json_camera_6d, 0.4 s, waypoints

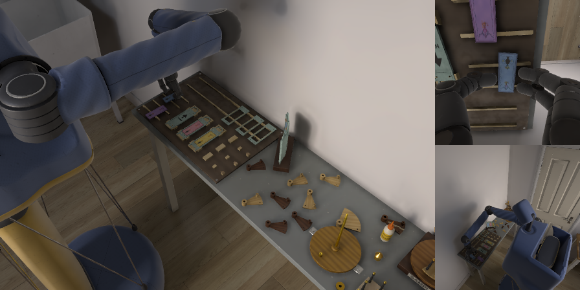R -200 -225 1810, 6 66 75, -57 -59 57, 35, tips 0 -30 159, 15 28 160, -15 28 160. Base. Camera 2033, -5 -66 -75
{"arm": {"position": [-0.200, -0.225, 1.810], "rotation": [-0.822, 0.458, -0.338, -0.566, -0.594, 0.572], "gripper": 0.035, "thumb": [0.000, -0.030, 0.159], "index": [0.015, 0.028, 0.160], "middle": [-0.015, 0.028, 0.160]}, "base": [0.000, 0.000, 0.000]}

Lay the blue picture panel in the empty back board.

{"arm": {"position": [-0.199, -0.215, 1.820], "rotation": [-0.822, 0.462, -0.333, -0.565, -0.592, 0.574], "gripper": 0.035, "thumb": [0.000, -0.030, 0.159], "index": [0.015, 0.028, 0.160], "middle": [-0.015, 0.028, 0.160]}, "base": [0.000, 0.000, 0.000]}
